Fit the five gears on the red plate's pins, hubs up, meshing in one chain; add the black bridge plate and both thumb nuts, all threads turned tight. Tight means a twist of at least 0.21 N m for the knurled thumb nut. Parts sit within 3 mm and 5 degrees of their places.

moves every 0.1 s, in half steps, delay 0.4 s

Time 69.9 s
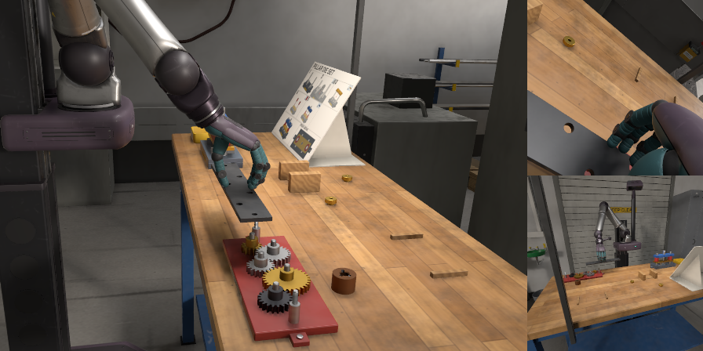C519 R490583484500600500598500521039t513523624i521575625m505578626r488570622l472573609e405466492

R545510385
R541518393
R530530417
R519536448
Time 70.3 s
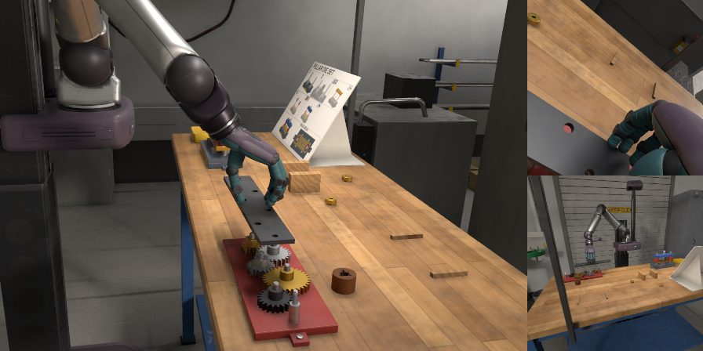C519 R499584461499600500598501521039t513523624i521575625m505578626r488570622l472573609e414475484

R508528475
hold
hold
hold
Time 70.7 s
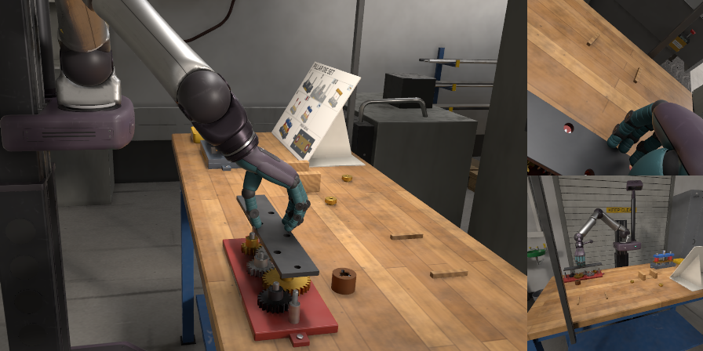C519 R505589445499600500598501521039t513523624i521575625m505579626r488570622l472573609e420486477

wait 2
R496498502500502497500
R496500502501504496500
R496502502501506496500
R496504502500506497500
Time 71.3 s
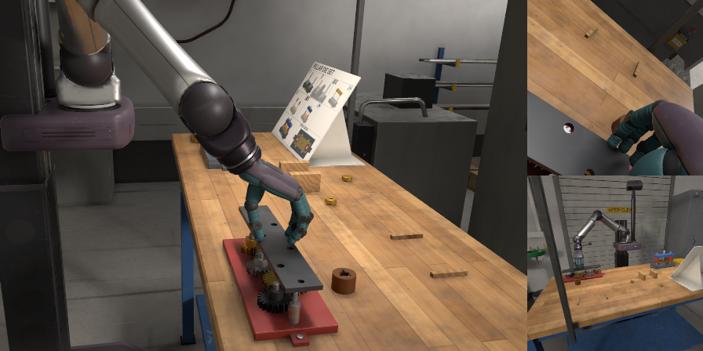C519 R506591444500600500598501521039t513523624i521575625m505579626r488570622l472573609e421488476

hold
hold
hold
hold
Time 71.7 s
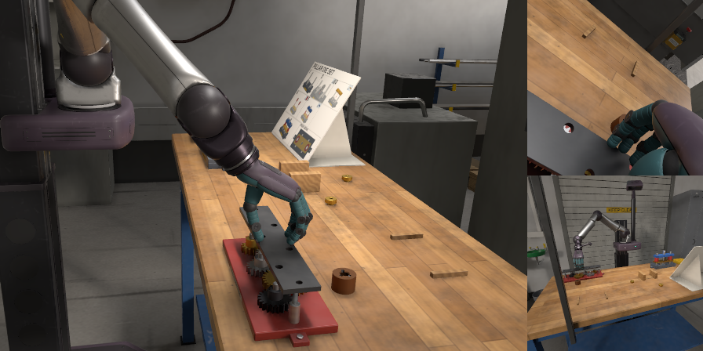C519 R506591444501600500598499519039t513523624i521575625m505579626r488570622l472573609e420488475

R499496502500500497500
R497498503498500496500
R497502503
R497506503
R499508502
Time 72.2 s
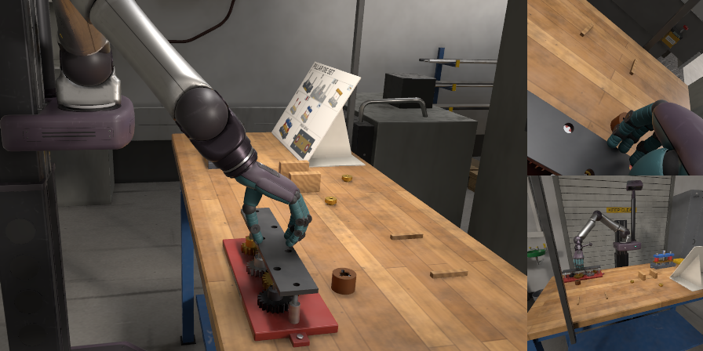C519 R506592444502600500598498518039t513523624i521575625m505579626r488570622l472573609e419488475

R499510502
R499510502
R499510502
R499508502
